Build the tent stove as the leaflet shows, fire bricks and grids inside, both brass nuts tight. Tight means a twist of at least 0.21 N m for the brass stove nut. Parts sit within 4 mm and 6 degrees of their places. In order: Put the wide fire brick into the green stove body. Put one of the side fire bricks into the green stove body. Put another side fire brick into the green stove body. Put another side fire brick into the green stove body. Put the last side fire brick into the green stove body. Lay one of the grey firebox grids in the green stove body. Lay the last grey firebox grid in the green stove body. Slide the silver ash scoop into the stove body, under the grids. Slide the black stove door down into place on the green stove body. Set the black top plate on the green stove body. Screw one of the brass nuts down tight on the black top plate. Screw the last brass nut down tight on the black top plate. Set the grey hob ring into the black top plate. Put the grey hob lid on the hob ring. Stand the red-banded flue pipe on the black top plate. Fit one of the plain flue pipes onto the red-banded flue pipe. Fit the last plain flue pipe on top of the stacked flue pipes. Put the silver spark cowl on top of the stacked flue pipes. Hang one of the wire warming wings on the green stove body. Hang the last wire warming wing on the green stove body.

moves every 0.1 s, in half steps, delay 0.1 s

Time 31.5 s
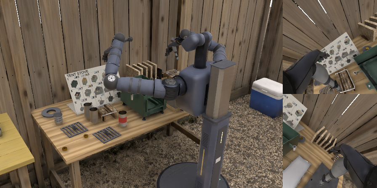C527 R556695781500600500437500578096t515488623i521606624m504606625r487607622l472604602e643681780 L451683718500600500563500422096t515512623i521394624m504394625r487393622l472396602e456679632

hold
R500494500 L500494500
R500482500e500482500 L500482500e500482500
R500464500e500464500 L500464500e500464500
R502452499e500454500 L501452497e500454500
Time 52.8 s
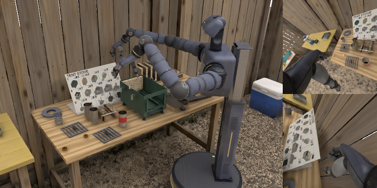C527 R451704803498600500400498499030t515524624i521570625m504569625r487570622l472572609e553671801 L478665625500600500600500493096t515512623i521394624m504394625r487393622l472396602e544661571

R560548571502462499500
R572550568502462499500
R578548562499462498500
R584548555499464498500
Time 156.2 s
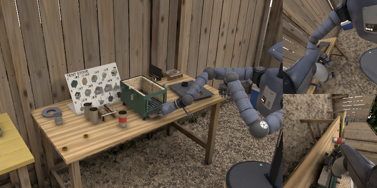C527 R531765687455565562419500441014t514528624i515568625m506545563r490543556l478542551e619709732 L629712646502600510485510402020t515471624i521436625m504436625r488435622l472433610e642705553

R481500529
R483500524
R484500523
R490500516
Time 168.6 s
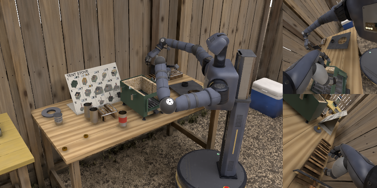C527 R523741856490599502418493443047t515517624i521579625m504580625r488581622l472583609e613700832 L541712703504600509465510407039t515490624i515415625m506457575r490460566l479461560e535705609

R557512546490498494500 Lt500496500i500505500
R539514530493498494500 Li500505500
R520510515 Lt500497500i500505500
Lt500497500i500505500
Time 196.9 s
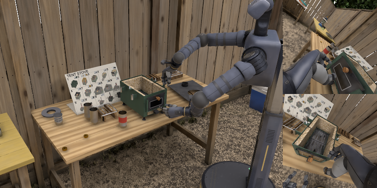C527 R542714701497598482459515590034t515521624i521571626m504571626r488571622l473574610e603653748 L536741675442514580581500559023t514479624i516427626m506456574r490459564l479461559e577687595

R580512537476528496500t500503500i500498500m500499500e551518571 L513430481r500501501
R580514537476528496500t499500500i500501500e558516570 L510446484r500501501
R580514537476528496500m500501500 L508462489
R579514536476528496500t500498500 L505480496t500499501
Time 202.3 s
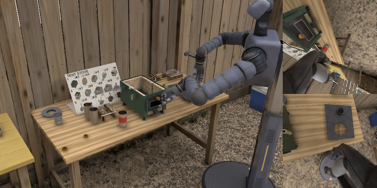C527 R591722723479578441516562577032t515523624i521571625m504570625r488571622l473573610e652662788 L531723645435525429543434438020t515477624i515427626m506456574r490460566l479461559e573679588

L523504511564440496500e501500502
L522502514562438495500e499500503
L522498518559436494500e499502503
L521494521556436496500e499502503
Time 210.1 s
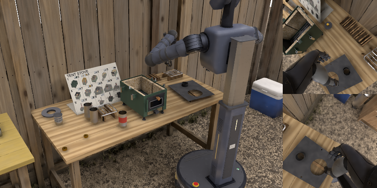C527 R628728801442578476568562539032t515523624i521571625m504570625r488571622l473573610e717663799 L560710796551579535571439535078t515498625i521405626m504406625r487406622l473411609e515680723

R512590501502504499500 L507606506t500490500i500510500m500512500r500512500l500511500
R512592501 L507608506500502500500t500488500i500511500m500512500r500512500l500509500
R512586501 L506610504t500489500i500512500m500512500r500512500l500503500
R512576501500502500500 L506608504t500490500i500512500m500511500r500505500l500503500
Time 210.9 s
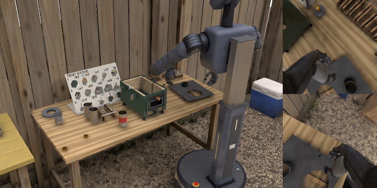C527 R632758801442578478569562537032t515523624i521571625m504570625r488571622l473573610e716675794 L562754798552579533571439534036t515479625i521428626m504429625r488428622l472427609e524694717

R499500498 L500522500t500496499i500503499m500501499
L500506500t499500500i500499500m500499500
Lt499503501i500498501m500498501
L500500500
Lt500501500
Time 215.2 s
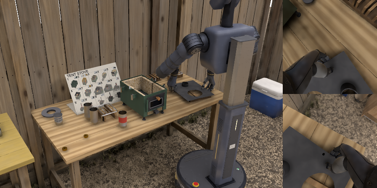C527 R627771798442579480570561537016t517540623i521570626m504570625r488571622l471574610e708684792 L569771802552578534572438532012t516455623i521427626m504429626r488429622l472422609e535701720

Rt501510497
hold
Rt500510497l502496500
hold
R496492502t499510496 L504496498
R496484502e500488509 L504486498
R496468502 L504470498
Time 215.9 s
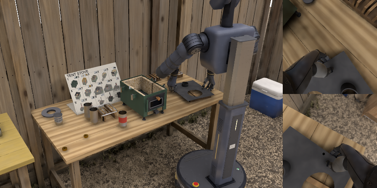C527 R627771798442579479570561537011t517545622i521573626m504570625r488571622l471576610e709684792 L569770802552578534572438532011t516454623i521427626m504429626r488429622l472422609e534701720

R496448502 L503450501
R484436503500498500500 L488436499500498500500t500498499i500504499e475478503
R465430510500494500500t500506498 L469424495500494500500e463474497
R443430516502490499500t501508497 L449424495498488501500t500501500l499504500e461474492
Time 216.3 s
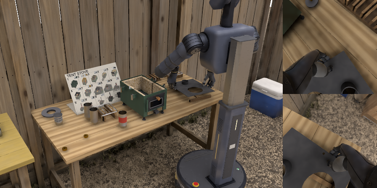C527 R626763799442578479569562537009t516548621i521575626m504570625r488571622l472576610e710680794 L568763802552578534571438533008t516450621i521425626m504429626r487429622l472422609e531699720

R431430522502488499500t501509496 L437430494498486501500t500497499e461474488
R426430522502486499500i500495499l501497500 L433430494500486500500e460472486
R428428521502486499500 L435432493500486500500i500504500e460472486
R427428519502488499500t500508497 L434428491500486500500t500499499e463470487
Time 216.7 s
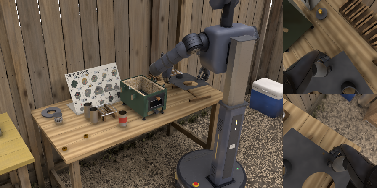C527 R613749802444578474566562543009t516549621i521576626m504570625r488571622l472577610e701677800 L555749801549578539568438539006t516448620i521424626m504429626r487429622l472422609e523693716

R428424521501488497500 L434428491500486500500e465470488
R428424521502486499500 L435426493501486502500t500499499l499503500e469468490
R428428521502486499500 L435434493498486501500t500499500e470468492
R428430521502488499500 L435428493498486501500
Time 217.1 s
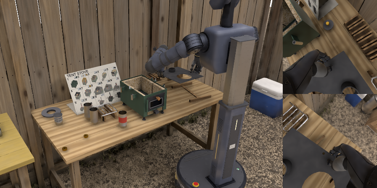C527 R598735807447578468561562550008t516552620i521578626m504571625r488572622l472578610e687672805 L541735799545578544564438545006t516447619i521424626m504429626r487429622l472422609e515687713

R428428521502488499500 L436426491500486500500l500503500
R427428519502486499500 L437426492501486502500
R426430517502486499500 L436430491499486503500
R428432516502488499500 L437428492498486501500
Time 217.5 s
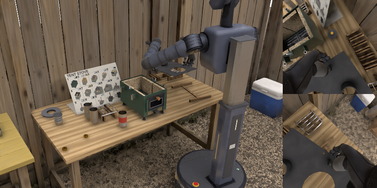C527 R582721811450578463556562555007t516552620i521578626m504571625r488572622l472578610e672666808 L527722798540578548559438552006t516447620i522423626m504429626r487428622l472422609e509681710

R431432517502488499500e425456500 L439430493500488500500i500504500
R439440516502490499500e432458497 L448438494500488500500
R454452511502492499500e446468494 L462450494500490500500
R474468506e467480496 L478466495
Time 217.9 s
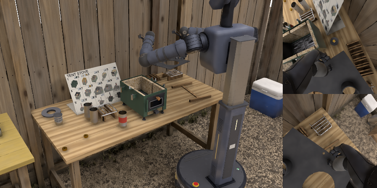C527 R568709815454578458551562560007t516552620i521578626m504571625r488572622l472578610e657658808 L513709797536578551554438557006t516447620i522422626m504429626r487428622l473421609e505675709

R492484502503498501500e488490499 L495484498l499503500
R502492499e496496500 L502494499499498503500i500504500
Re498496501 L504488498
Ll500503500
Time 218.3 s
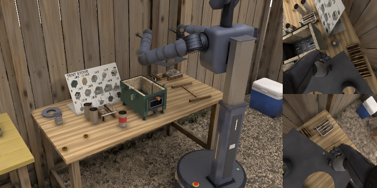C527 R564706816454578457549562562007t516552620i521578626m504571625r488572622l472578610e653656807 L510706796534578552553438558006t516447620i522422627m504429626r487428622l472421609e504673709

L504494498
B500500498
L504496498i500504500 B500500491
B500500481
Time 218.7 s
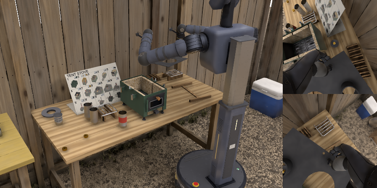C527 R564705816454578457549562561007t516553620i521578626m504571625r488572622l472578610e654656808 L510706797534578552553438558006t516447620i522422627m504429626r487428622l473421609e505673709

B500500471
B500500463
L507492501 B500500455
R505494497 L506492499i499504499 B500500448
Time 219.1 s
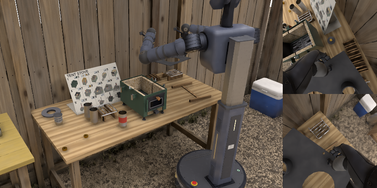C527 R574706821451578461553562557007t516553620i521578626m504571625r488572622l472578610e663656806 L519706806538578549557438554006t516447620i522421627m504429626r487428622l473421609e506673719

B500500441
B500500435
L505492497i500503500 B500500430
R504494498501502497500 B500500426
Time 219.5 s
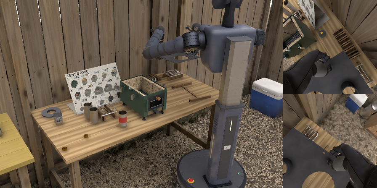C527 R598705829445578470563562547007t516553620i521578626m504571625r488572622l472578610e682656799 L540706824546578542566438543006t516447620i521421626m504429626r487428622l473421609e513673741

B500500422
R503494496 Li500504500l499503500 B500500419
B500500418
B500500417
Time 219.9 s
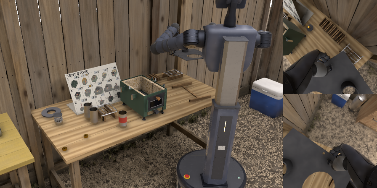C527 R631706834440578484572562531007t516553620i521578626m504571625r488572622l472578610e706656785 L574706842554578530574438527007t516447620i522421627m504429626r487428622l473421609e528673768

L502492495 B500500418
B500500420
Ll500503500 B500500423
R497494495 B500500427
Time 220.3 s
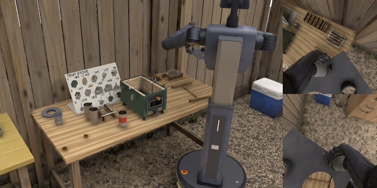C527 R666706831438578499578562512007t516553620i521578626m504571625r488572622l472578610e727656764 L613706852560578516578438508007t516447620i522421627m504429626r487428622l472421609e550673791

B500500432
B500500437
B500500443
R496494497 B500500451
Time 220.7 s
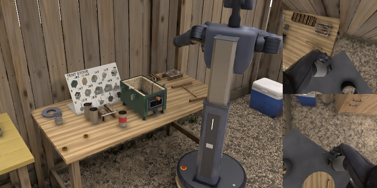C527 R694706821439578512578562496007t516553620i521578626m504571625r488572622l472578610e740656743 L647706853562578503578438491007t516447620i522421627m504429626r487428622l473420609e573673806

L496494495 B500500459
R495494498 B500500468
B500500476
R495494498 L495492498 B500500485
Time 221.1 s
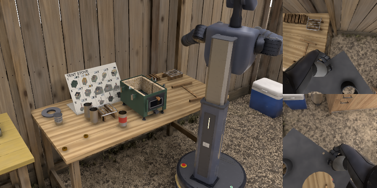C527 R711706812441578520577562486007t516553620i521578626m504571625r488572622l472578610e746656729 L668706850562578495576438481007t516447620i522421627m504429626r487428622l473420609e588673813

R494494501501498497500 L495492498 B499500494
B495500499
B488500501
R495492494 L495492494 B479500501
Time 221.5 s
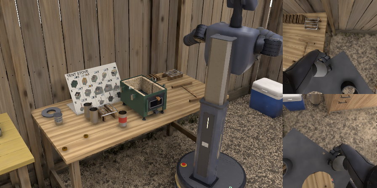C527 R713706810441578521577562485007t516553620i521578626m504571625r488572622l472578610e746656726 L672706849562578493576438479007t516447620i522421627m504429626r487428622l473420608e591673814

Lm500499500 B470500500
B461500499
Lm500501500 B454500499
B448500500
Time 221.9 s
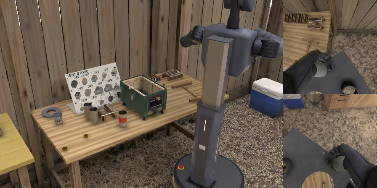C527 R705706800441578521577562485007t516553620i521578626m504571625r488572622l472578610e739656716 L664707839562578493576438479007t516447620i522421627m504428626r487428622l473420608e583673804

B442500500
B437500500
B434500500
B431500500
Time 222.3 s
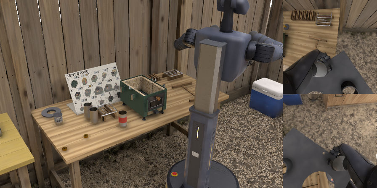C527 R690706781441578521577562485007t516553620i521578626m504571625r488572622l472578610e723656697 L648707820562578493576438479007t516447620i522421627m504429626r487428622l473420608e568673785

B430500499
B430500499
B431500500
B433500500
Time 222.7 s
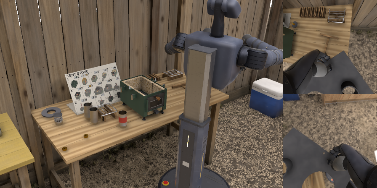C527 R671706757441578521577562485007t516553620i521578626m504571625r488572622l472578610e705656673 L630706796562578493576438479007t516447620i522421627m504429626r487428622l473420608e549673761

B437500500
B441500500
B447500500
B453500500
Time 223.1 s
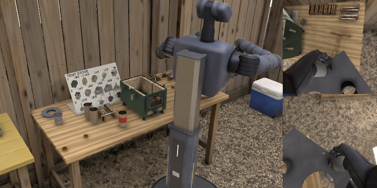C527 R654705735441578522577562485007t516553620i521578626m504571625r488572622l472578610e688656651 L612706774562578494576438479007t516447620i522421627m504429626r487428622l473420608e532673739

B460500500
B468500500
B477500499
B486500499
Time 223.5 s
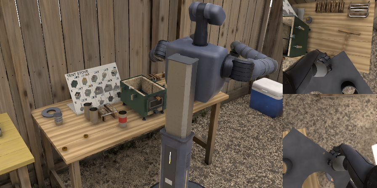C527 R643705720442578522577562485007t516553620i521578626m504571625r488572622l472578610e677656637 L601706760562578494576438479007t516447620i522421627m504429626r487428622l473420608e521673725

B494500501
B499500506
B500500516
Li499503500 B500500528
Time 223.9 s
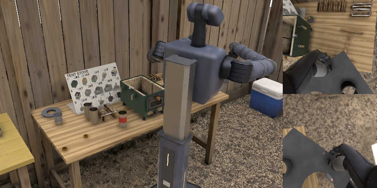C527 R641706718441578521577562485007t516553620i521578626m504571625r488572622l472578610e674656635 L599706757562578494576438479007t516447620i522421627m504429626r487428622l473420608e518673722

R492492497 B500500539
R490492498 L491492495 B500500548
B500500556
L496494497 B500500564
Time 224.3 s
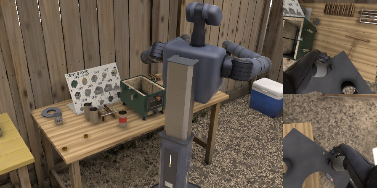C527 R627706726439578515578562493007t516553620i521578626m504571625r488572622l472578610e670656647 L582706760562578500578438488007t516447620i521420627m504429626r487428622l473420608e505673717

R497494499 B500500570
B500500574
R496492495 L497492493 B500500577
B500500579
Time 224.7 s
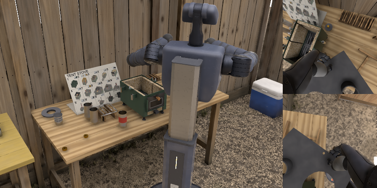C527 R600706737438578502578562509007t516553620i521578626m504571625r488572622l472578610e657656668 L548706761561578513579438504007t516447620i521420627m504429626r487428622l473420608e482673703

Lm500500499 B500500579
B500500578
B500500574
Lm500501500 B500500569
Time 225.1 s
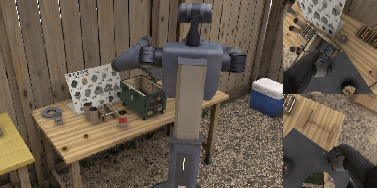C527 R566706742439578487574562528007t516553620i521578626m504571625r488572622l472578610e638656689 L510706753556578527575438522007t516447620i521420627m504428626r487427622l473420608e460673681

B500500562
B500500555
B500500546
R505494497 B500500537
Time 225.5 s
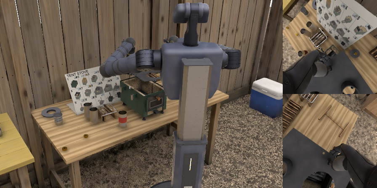C527 R538706740443578476567562541007t516553620i521578626m504571625r488572622l472578610e620656702 L481706741550578537570438536007t516447620i521420627m504428626r487427622l472420608e446673660

L506494499 B500500526
B500500515
R506494499 L508492498
hold
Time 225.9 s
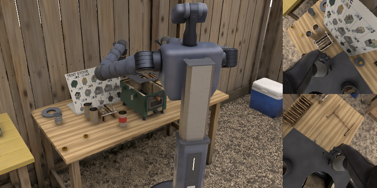C527 R526706738445578471563562547007t516553620i521578626m504571625r488572622l472578610e611656706 L469706733547578541566438542007t516446620i521420627m504428626r487427622l472420608e441673651

hold
hold
hold
R500514491505498502500 L499514485505498502500i500504500
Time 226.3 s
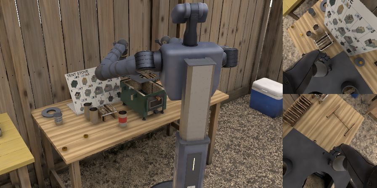C527 R527706738445578471563562547007t516553620i521578626m504571625r488572622l472578610e611656706 L470706734547578541567438542007t516447620i521420627m504428626r487427622l472420608e441673651

R498532486511496504500 L500532476510496502500
R498540481512494501500 L500536471511494504500
R497530484510496502500 L499526474509494505500
R498516490507498501500i500495500 L500514482
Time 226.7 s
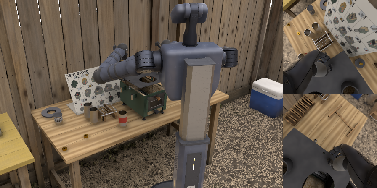C527 R527712736444578473560561551006t516553620i521578626m504571625r488572622l472577610e613660705 L470712731545576547567437540007t516447620i521420627m504428626r487427622l472421608e439676644

R500502496 L501502493
Rt500503499
Rt500502499i500494499
R501494497 Li500503500
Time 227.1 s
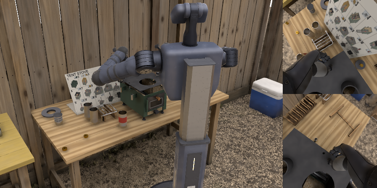C527 R526715736443578475559560554006t516554619i521579627m504571625r488572622l472577610e614662705 L469715729543576549567436539008t516447620i521420627m504428626r487427622l472421608e438678642

R501502497 L503500496
R502510499 L503508496
R504514498 L505514496498498501500
R502514499500500500500 L503512496
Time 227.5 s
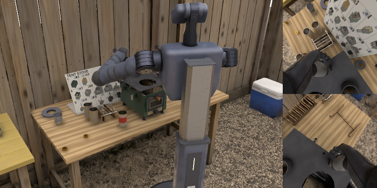C527 R526716736443578475559560554006t516554619i521579626m504571625r488572622l472577610e614663705 L469716729543576549567437539008t516447620i521419627m504428626r487427622l472421608e439678642

R501512497 L503510496
R500508496 L501508497
R500506496 L503508496
R501508497 L503508496m500502500
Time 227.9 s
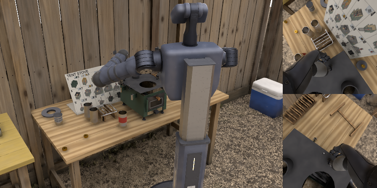C527 R526720736443578474559561553006t516554619i521579626m504571625r488572622l472577610e614665704 L469720729543576549566437540008t516447620i521419627m504428626r487427622l472421608e439679641

R501508497 L503508496
R501508497 L501508497
hold
hold
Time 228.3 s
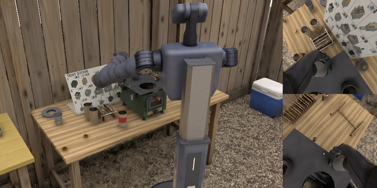C527 R526723736443578474559561553006t516554619i521579626m504571625r488572622l472577610e614666704 L469723729543576549566437540008t516447620i521419627m504428626r487427622l472421608e440680641

hold
R500496496t500501500i500497500r500499500l500498500 Li500502500m500501500r500501500l500502500
Rt499500500i500499500m500499500r500500501l500501500 Li500501500m500501500r500501500l500499500
R501496497t500498500i500501500m500502500r500502500l500502500 Lt500501500i500499500m500499500r500499500
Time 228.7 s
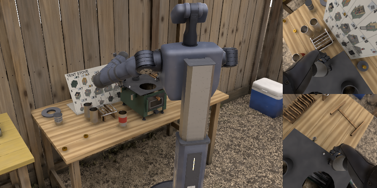C527 R526724736443578474559561553006t516554619i521580626m504571625r488572622l472578610e614667703 L469724729543576549566437540008t516447620i521419627m504428627r487427622l472420608e440681641

Rt500496500i500502500m500503500r500503500l500502500
Ri500502500r500502499l500502500
hold
R504494500m500500499 L497494495i500502500
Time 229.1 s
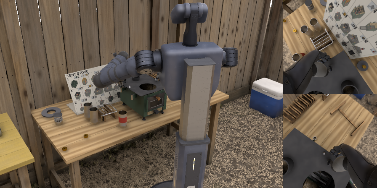C527 R526724736443578474559561553014t516551619i521585626m504575626r487577622l471582610e613667703 L470723729543576549566437540011t516447620i521417627m504426627r487425622l472418608e440681641

R507494501i500498499 L495494494m500501499r500502499l500502500
R511494504i500497499l501498500 L491496491
R514494507i500497500m500498499r501498499 L488494488i500502500m500502499r500503499
R515494508501500497500r501497499l500497500 L485494487
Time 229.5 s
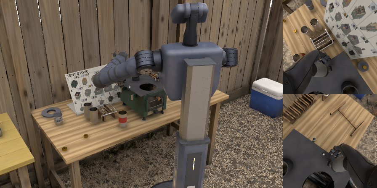C527 R527724736443578474559561553014t516550619i521583625m503577626r487577622l472581610e614667703 L469723728543576549566437540010t516447620i521418627m504426627r487425622l472420608e439680640

R513494505m501497499l500496500 L488496488l500502500
R510496502i500498500m501496499l500495500 L490496489i500501500r501504499l500504500
R510500502i500497500r500499501l500494500e504494503 L489496490i500503500l500506500
R508502503i500495500m500499500r499497501l500493500e505492502 L489496490i500505499m501503498
